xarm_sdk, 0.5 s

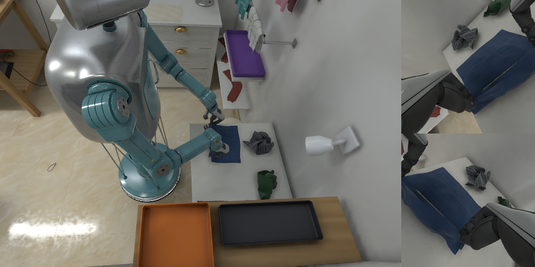R 435 -126 48, -24 0 -97, 97 0 -24, 0, tips 14 37 124, 22 47 125, 4 47 124. L 437 74 48, -24 0 -97, -97 0 24, 0, tips 13 -37 125, 17 -51 125, 5 -52 126. Base. Camera 239 -595 1079, 10 50 -86, 99 -7 8
right.set_servo_cartesian([435.2, -125.6, 48.1, -166.0, 0.0, 89.8])
right.set_gripper_position(0)
right.move_thumb(14.4, 36.6, 123.8)
right.move_index(22.0, 47.4, 124.7)
right.move_middle(4.3, 47.3, 124.2)
left.set_servo_cartesian([437.1, 73.8, 48.2, 165.9, 0.0, -90.3])
left.set_gripper_position(0)
left.move_thumb(13.1, -37.5, 125.5)
left.move_index(16.9, -51.1, 125.5)
left.move_middle(5.2, -51.9, 126.0)
base.move(0.0, 0.0, 0.0)

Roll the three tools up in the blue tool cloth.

right.set_servo_cartesian([443.9, -126.8, 45.7, -166.0, 0.0, 89.9])
right.set_gripper_position(1)
right.move_thumb(17.1, 57.4, 115.8)
right.move_index(19.2, 34.2, 118.9)
right.move_middle(4.7, 41.8, 121.2)
left.set_servo_cartesian([446.7, 74.3, 46.2, 166.0, 0.0, -90.3])
left.move_thumb(17.6, -64.0, 114.7)
left.move_index(19.7, -35.1, 118.8)
left.move_middle(5.1, -43.2, 120.8)
base.move(0.0, 0.1, 0.0)
